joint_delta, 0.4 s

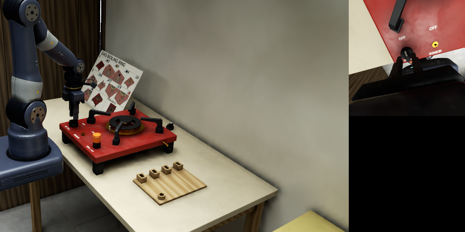R joints -20 6 125 0 49 21, 289 86 144, 0 0 -100, -2 -100 0, 26. Torso joints 529. Base. Camera -394 -1350 870, 60 69 -41, 78 -62 9

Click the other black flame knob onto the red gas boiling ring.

R569522340498621407506 B500500500
